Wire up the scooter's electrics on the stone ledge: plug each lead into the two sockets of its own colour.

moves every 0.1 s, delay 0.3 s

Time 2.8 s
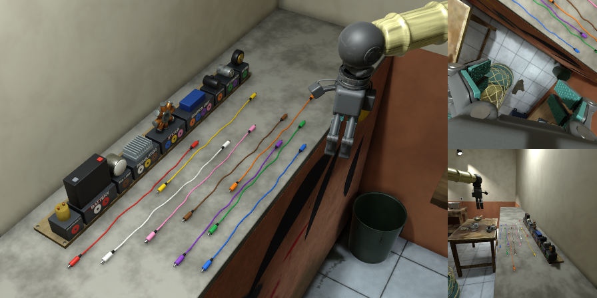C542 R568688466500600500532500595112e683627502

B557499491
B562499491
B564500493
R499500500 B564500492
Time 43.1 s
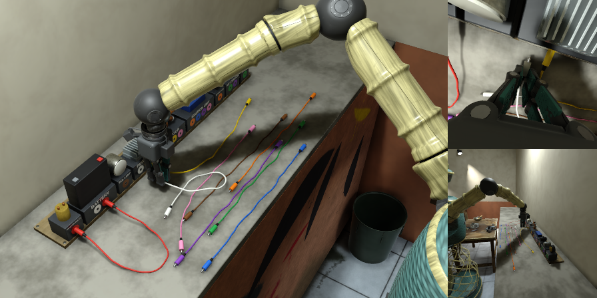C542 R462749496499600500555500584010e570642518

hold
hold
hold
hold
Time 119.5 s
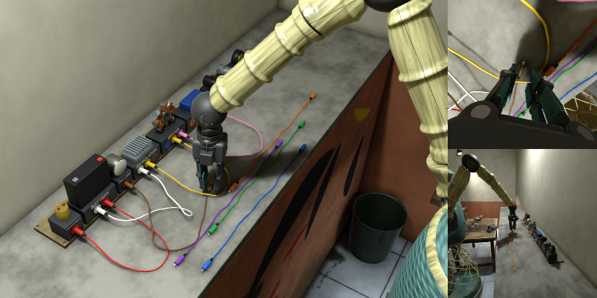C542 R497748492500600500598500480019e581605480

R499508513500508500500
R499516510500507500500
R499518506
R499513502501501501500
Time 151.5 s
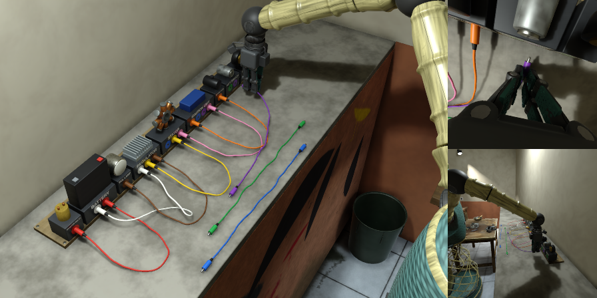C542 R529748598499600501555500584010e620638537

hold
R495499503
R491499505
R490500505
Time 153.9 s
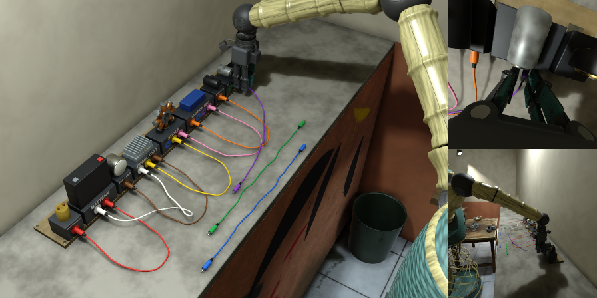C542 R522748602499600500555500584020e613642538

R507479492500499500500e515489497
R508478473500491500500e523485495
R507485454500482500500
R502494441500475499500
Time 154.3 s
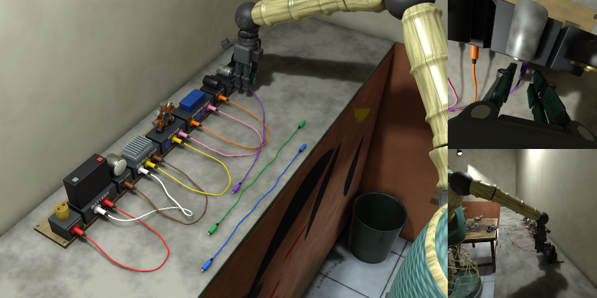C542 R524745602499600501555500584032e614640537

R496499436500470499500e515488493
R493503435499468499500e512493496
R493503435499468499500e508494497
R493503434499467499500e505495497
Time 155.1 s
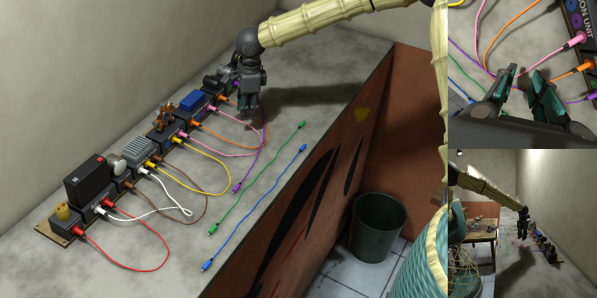C542 R523741554500600501480499598032e628629531

R492504435499468500500
R492504436499469500500e484499497
R494505441499472499500e482500497
R495508455499480499500e482501497
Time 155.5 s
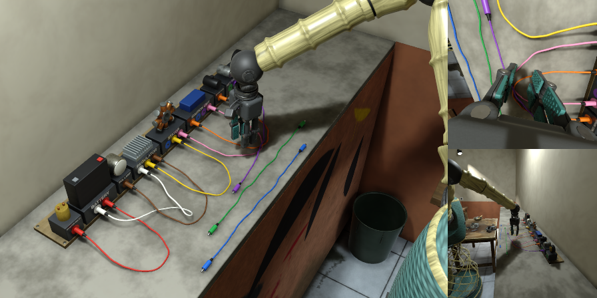C542 R519743522500600501432499573032e624627529

R496510471499489500500
R498509484
R499506491499499500500
R499503496
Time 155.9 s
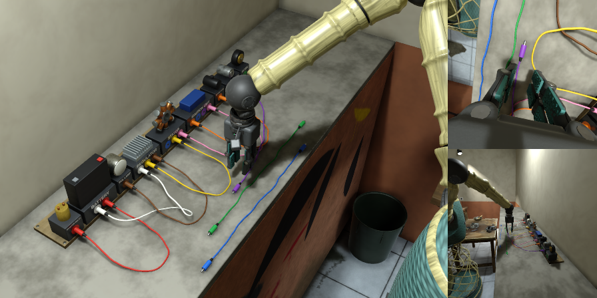C542 R516746502500600501413500549032e616626527

hold
R500500499
hold
hold
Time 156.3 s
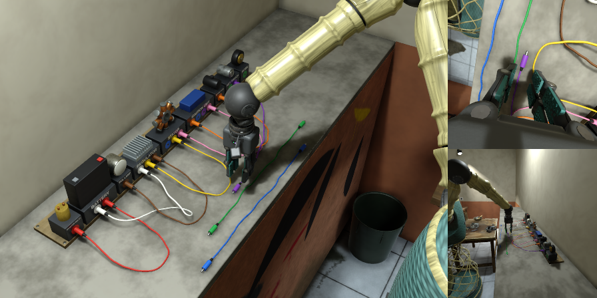C542 R516748500500600500413500549032e615626526

hold
R500500500500500500488
hold
hold
hold
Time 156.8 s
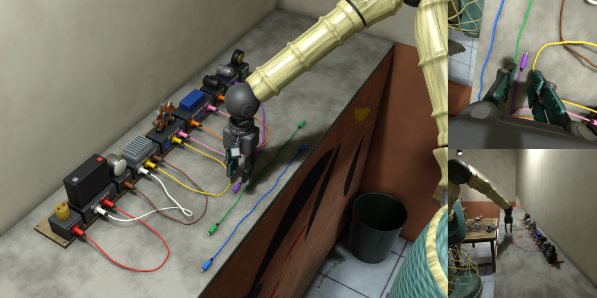C542 R516748500500600500413500549032e615626526

R500503497
R502510494
R502516493500501500500
R501517496
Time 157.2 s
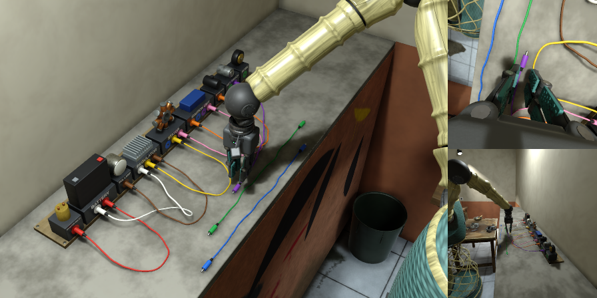C542 R516748500500600500413500549020e615626527

R500514498
R501510500
R500506500
R500506499501500500480e498503502
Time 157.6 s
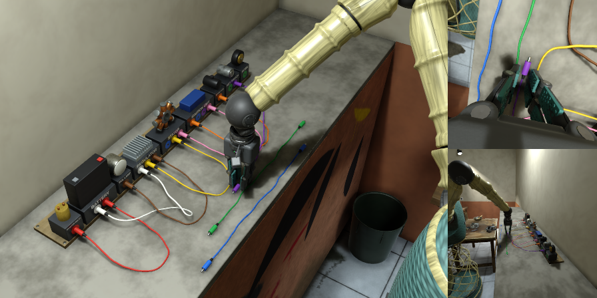C542 R517755498500600500413500549020e610627526

Re499503502
hold
hold
hold
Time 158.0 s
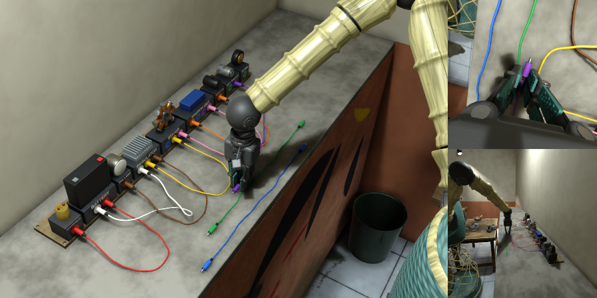C542 R517755498501600500413501549011e610628527

hold
R499494501
R498482504500503501500
R497473516500513501500
R495470531500525500500
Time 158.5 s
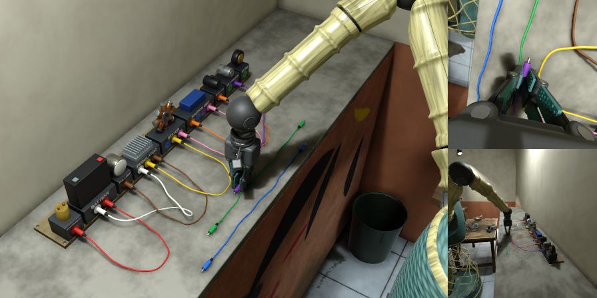C542 R517755498501600500413501549010e611628527

R492477542500534500500
R491486547500538500500e503493495
R491491548500539500500e499495496
R492493549501539500500e494495494
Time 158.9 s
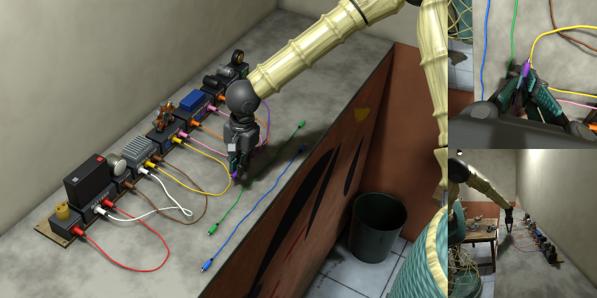C542 R516745505499600500424500565010e616624525

R491496548501539500500
R490499547501539500500
R490501548501539500500
R491502548501538501500e482502497
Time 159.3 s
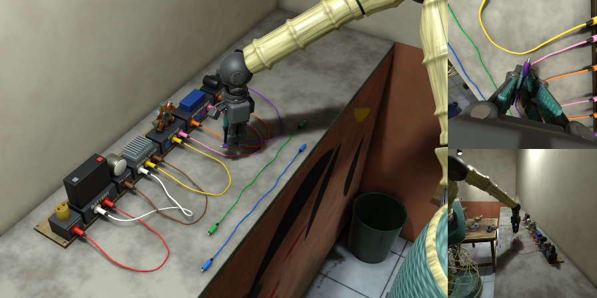C542 R512741526500600499473501596010e616622523

R491506543501534501500
R491510537500528501500
R490515523500516500500
R490516511
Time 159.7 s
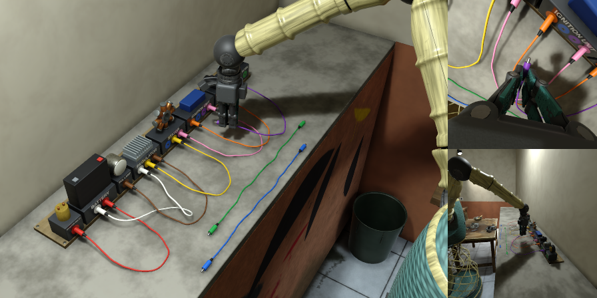C542 R509741547500600500531500595010e609622521

R492511504
R494504502
hold
R499500500
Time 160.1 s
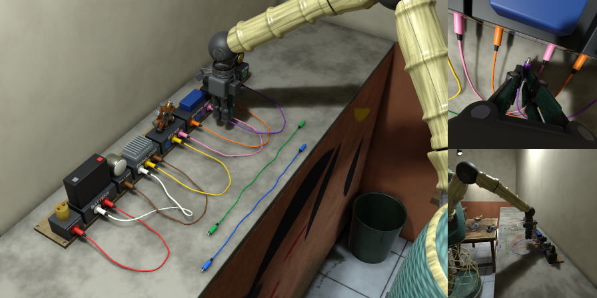C542 R505747559500600500555500583010e601626522

hold
R500500499
hold
hold
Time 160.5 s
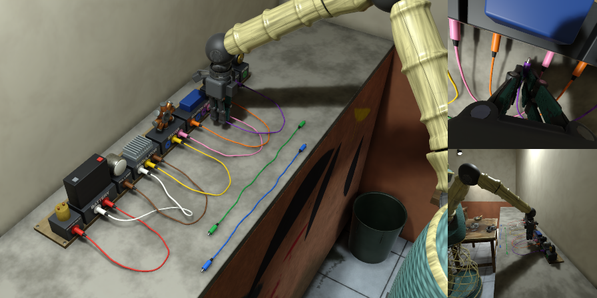C542 R503748560499600500555500584010e599627523

hold
R496499502
R492499504
R491500505
R492500505501500500500
R493499505
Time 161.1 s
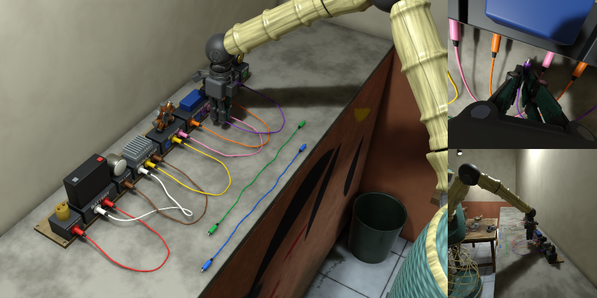C542 R502748560499600500555500584010e599628523

R493499504
R491499503
R490499505
R488499506e497506503
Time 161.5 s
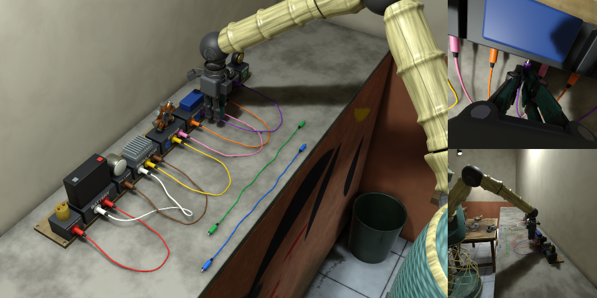C542 R499748563500600501555500584010e595629523

R487499507
R487499507
hold
hold
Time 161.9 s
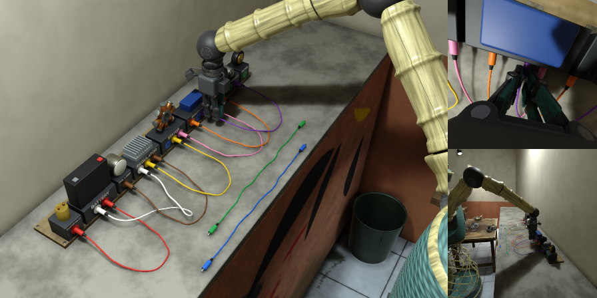C542 R498748563502600499555499583010e593632524

R496499502
R500499500502500503510
R501499499
hold
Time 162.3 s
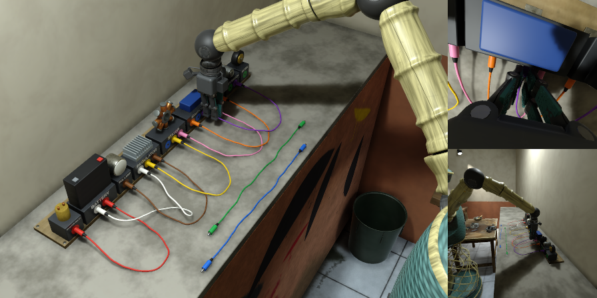C542 R497748564502600499555499584010e592633524

R500499498500500501500
R502497500
R504490499
R508482496500501500512
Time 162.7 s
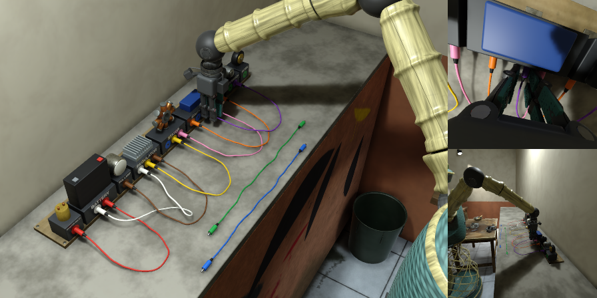C542 R497748564500600501555499584020e594631523

R521479490500508500500
R535483487500517500500
R544492489500526500500e528473485
R546500494500532500500e524476483
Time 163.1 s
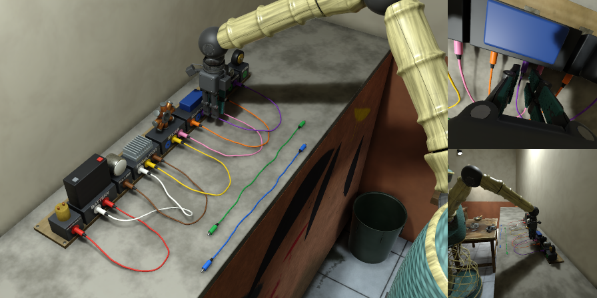C542 R499744563499600500556500583021e597628522

R547504496500536499500e519476480
R547503496499537499500e515476478
R548502495499536500500e513477476
R548503495500536500500e511479475
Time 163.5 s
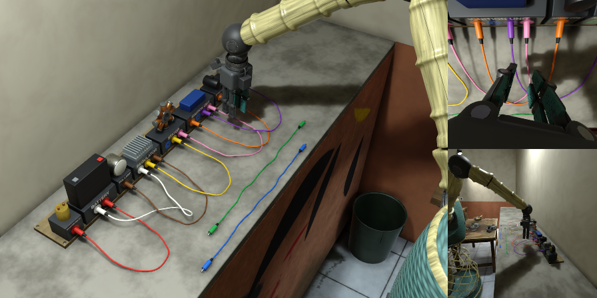C542 R519741559499600501585500553032e611615514

R547503495500536499500e508480475
R546503496499536499500
R545505496499534499500
R542506496500529499500
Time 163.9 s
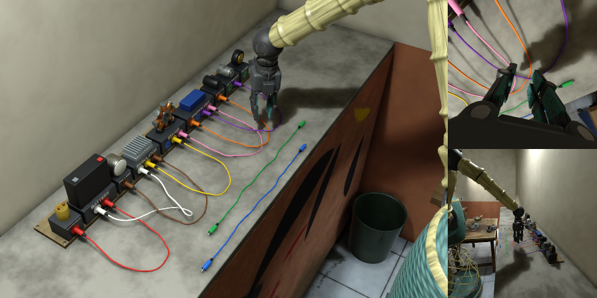C542 R537742557499600501600501507032e615607506

R532507497500519499500
R521509498500510499500
R512509499
R505506499500501500500
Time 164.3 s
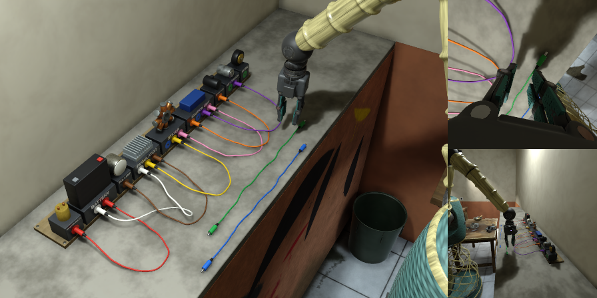C542 R557744555499600500591501458032e617600496

R502502499
hold
hold
hold
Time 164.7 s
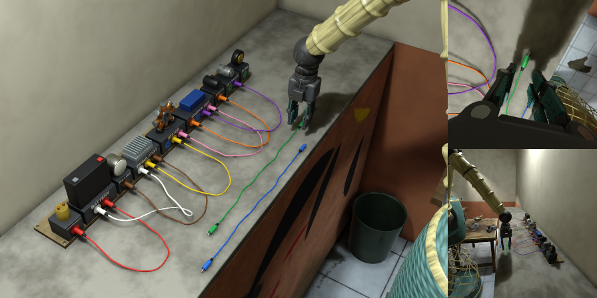C542 R563748555500600500586500449032e618600495

hold
hold
R498506503500504500488e495504505
R497513507500509500500e488508509
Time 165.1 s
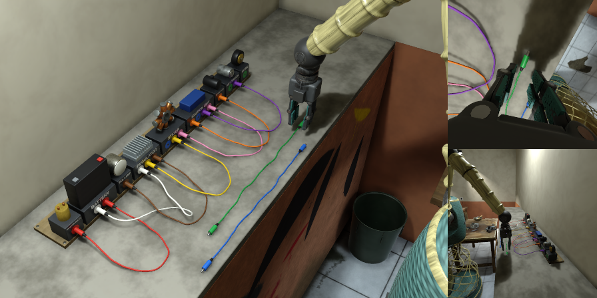C542 R563748555500600500586500449032e618600495

R497517507500507500500e487509510
R498516503500503500500e490508509
R499512500
R500508499
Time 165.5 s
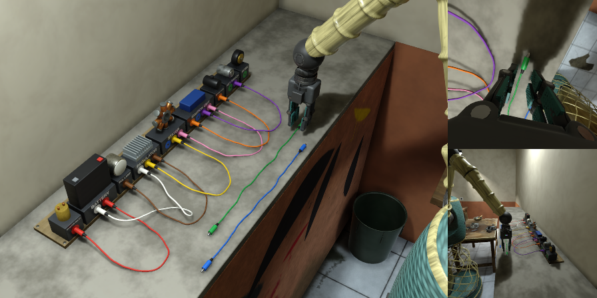C542 R562751557500600500582500443021e614602498

R500504499
R500502499500500500490
R500503499500501500480
hold
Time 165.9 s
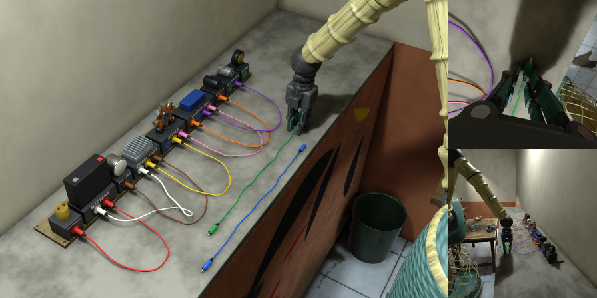C542 R562756557500600500581500442020e612604500

hold
hold
hold
R499490500500499500500
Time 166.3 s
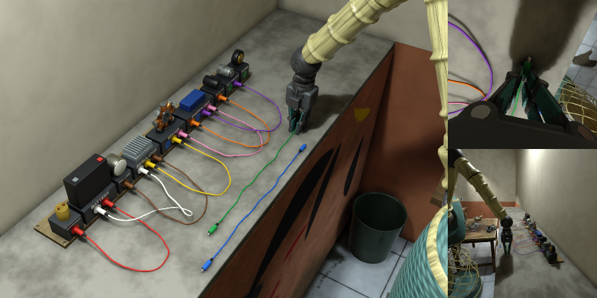C542 R562756557500600500581500441010e612604500

R498478502500497500500
R494470513500487500500
R490471526500475500500e526505515
R485479537500467500500e527515529
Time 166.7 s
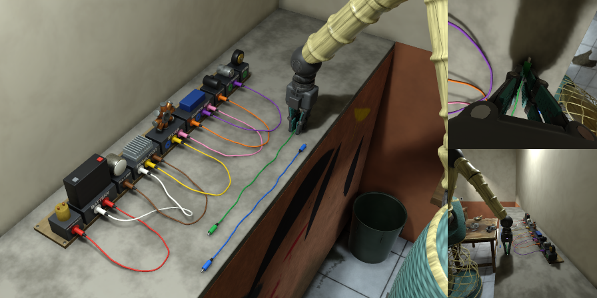C542 R562755557500600500581500441010e612603499

R482487542500463500500e524522536
R481491543501462500500e519527539
R482493541501461500500
R482496541501461501500
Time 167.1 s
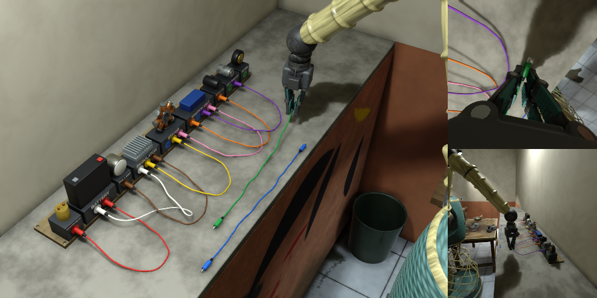C542 R558743567500600500596500471010e622605504

R482501541501462501500
R481503543501461500500e505538535
R481504541501462500500
R483507536501466501500
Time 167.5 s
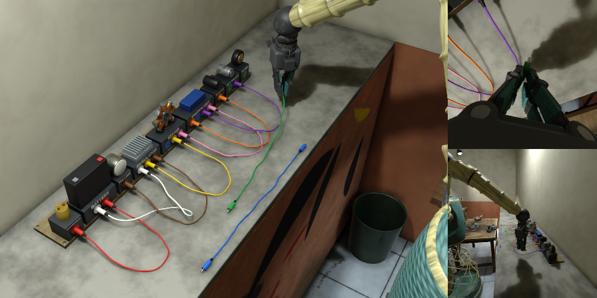C542 R550740586500600500596500528010e629618521

R484511530501473501500
R486515519501484501500
R488516509
R490510503
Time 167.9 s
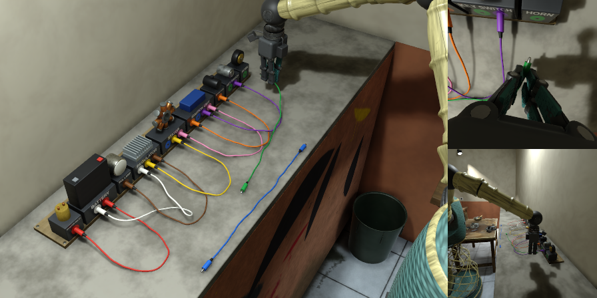C542 R543743604500600500566500575010e629635536

R493503501501500500500
hold
R498499498
hold
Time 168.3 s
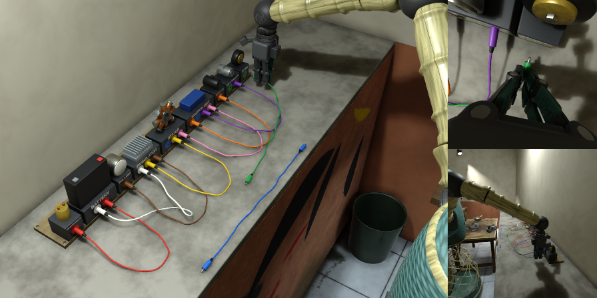C542 R538749611499600500555500584010e623642540

R500500500
hold
hold
hold
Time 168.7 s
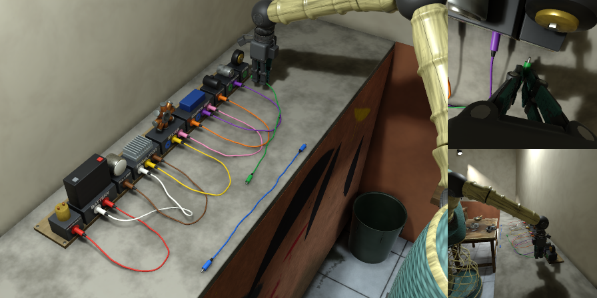C542 R537749611499600501555500584010e622642540

hold
hold
hold
R500499499
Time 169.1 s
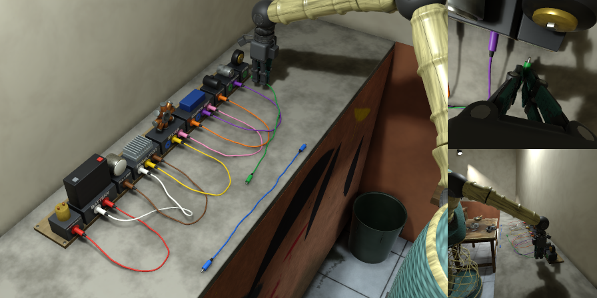C542 R537749611499600501555500584010e622642540

hold
hold
R496499502
R493499505e495507503
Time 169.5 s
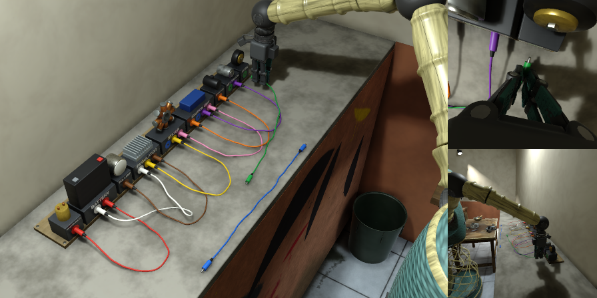C542 R537749611499600501555500584010e622642540

R491500505
R492500504
R492499504
R492498503
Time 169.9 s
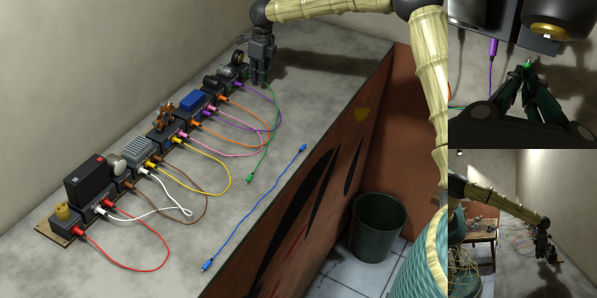C542 R534749613500600500555500584010e620645541

R491497504
R491498504
R489498506
R488498506
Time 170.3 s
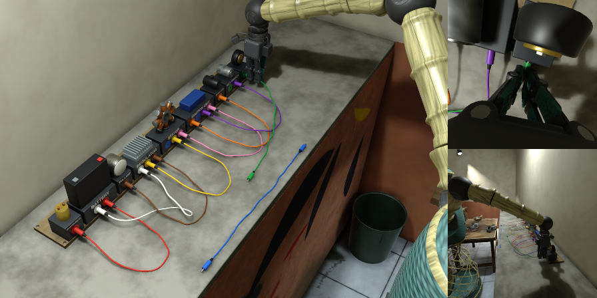C542 R532749614500600500555500583010e617646541

R490498505
hold
R490498504
hold
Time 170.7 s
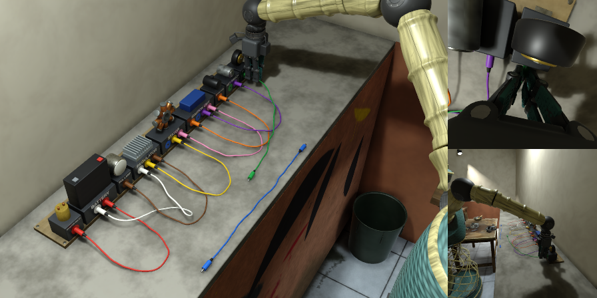C542 R531749615501600499555500584010e614648541

hold
R495498501
R500498499502500503510
R501498498501500502500
hold
R502499499
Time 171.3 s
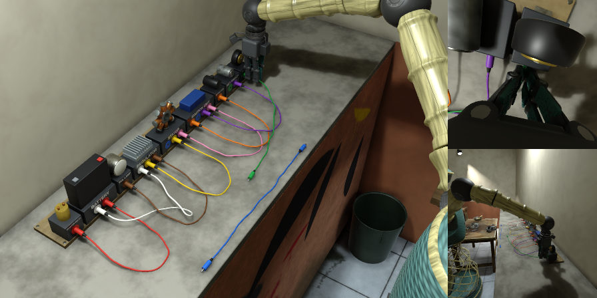C542 R531749615501600500555500584010e614647541

R503497500
R506489498
R508480492500499500513
R509478473500491500500e525481493
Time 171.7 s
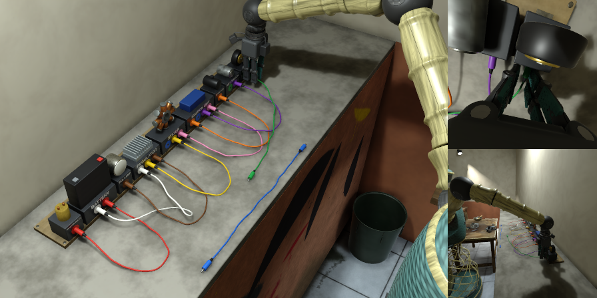C542 R531749615500600500555500584020e615646541

R508483453501483500500e532478491
R502492440500475500500e528481490
R496498434500470499500e521486492
R493501433500468499500e518490494
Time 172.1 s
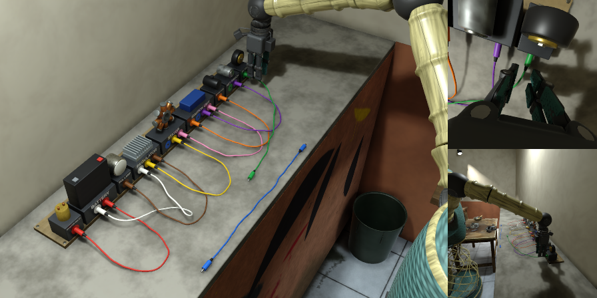C542 R534743610499600500550500586034e622641539

R494502433499468499500e515492495
R496502434499468499500e512494496
R496503436499468499500e510495497
R495503436499469499500e506497498
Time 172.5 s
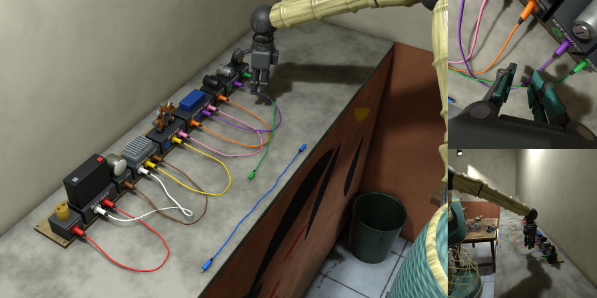C542 R533741584499600501511499599033e633633535

R494502434499469500500e503497498
R494502432500468500500e499498498
R494502434500468499500e495498498
R494503437499470499500
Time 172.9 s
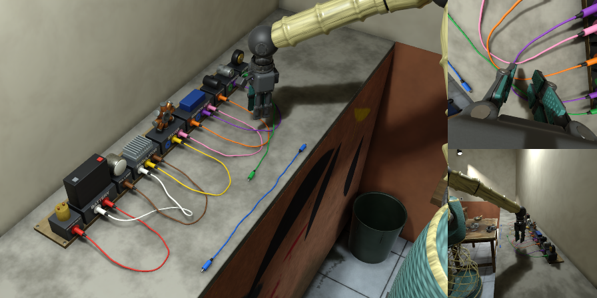C542 R531742556500600501465499594033e637630533

R495505442499473500500
R496508455499481500500
R498509469499489500500e488502501
R498509482499495500500
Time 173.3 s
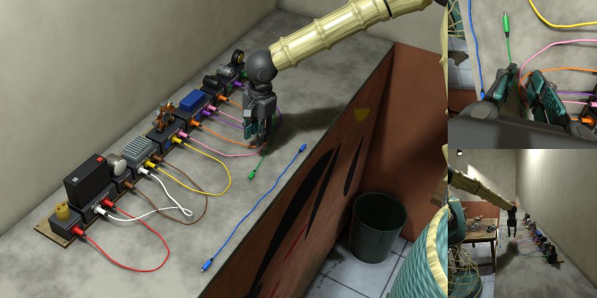C542 R529743527500600501426499567033e635628531

R499507492
R500504496
hold
hold
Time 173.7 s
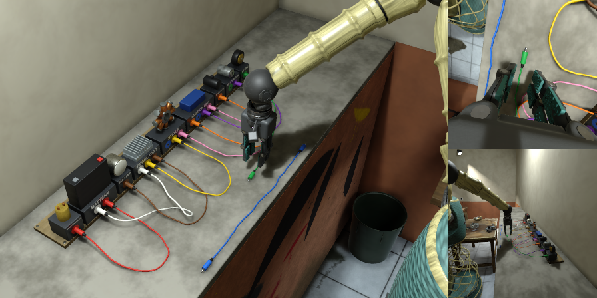C542 R528747513500600501414499551033e630627530

hold
hold
hold
hold
